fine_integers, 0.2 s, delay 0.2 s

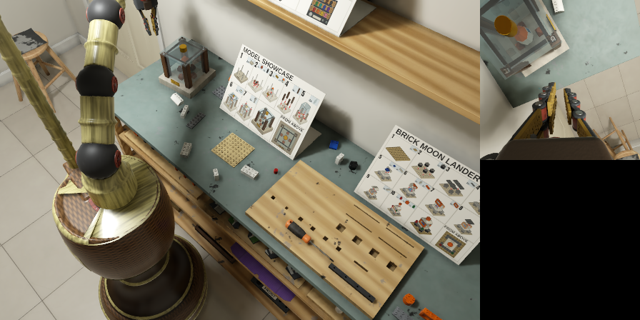R 543 594 222, 1 0 -100, -97 22 -1, 15. Base. Camera -54 -830 1298, 35 47 -81, 79 -61 -1
54319,59358,22157,-19563,24547,-132,1462,0,0,0

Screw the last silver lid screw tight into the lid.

54144,59524,22182,-19609,24526,21,1403,-10,19,4
